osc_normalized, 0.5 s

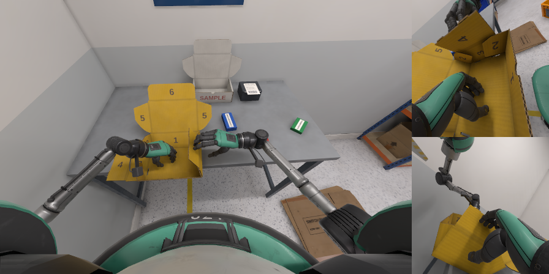R 369 7 948, -5 78 -62, -3 62 78, 76, tips 15 2 125, 21 94 125, 4 92 125, -13 92 122, -27 94 107. L 361 172 868, -1 0 -100, -53 85 0, 32, tips 15 -23 124, 21 -69 126, 4 -70 126, -12 -71 121, -28 -73 109. Base. Head 0 52. Camera 84 -1 1418, 60 0 -80, 0 -100 0

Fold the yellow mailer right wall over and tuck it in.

[0.028, 0.101, -0.154, -0.430, -0.031, 0.013, -0.57, 0.000, 0.000, 0.000, 0.001, -0.009, 0.005, 0.000, 0.000, 0.000, 0.000, 0.000, 0.000, 0.000, 0.000, 0.000, 0.000, 0.000, 0.000, 0.000, 0.000, 0.000, 0.26, 0.000, 0.000, 0.000, -0.009, -0.002, 0.001, 0.001, 0.007, -0.004, 0.000, 0.000, 0.000, 0.000, 0.000, 0.000, 0.000, 0.000, 0.000, 0.000, 0.000]
